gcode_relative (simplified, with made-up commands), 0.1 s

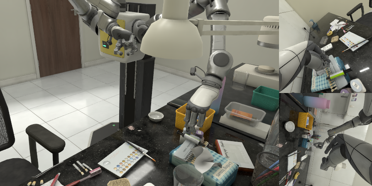R 367 354 301, 69 54 -47, -58 81 8, 6, tips 17 35 122, 18 67 124, 7 47 81, -11 43 72. L 425 734 137, 4 1 -100, -100 -8 -5, 0, tips 18 -47 134, 26 -57 136, 6 -54 135, -11 -45 65. Camera 1023 999 534, -70 -59 -41, -66 75 5

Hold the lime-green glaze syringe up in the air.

T1 G91 G1 X0.0 Y0.0 Z0.0 A0.0 B0.0 C0.0 S5.6
T2 G91 G1 X-7.6 Y-0.7 Z1.4 A0.0 B0.6 C-2.0 S0.0
T2 M100 (ring) 0.0 0.0 0.9
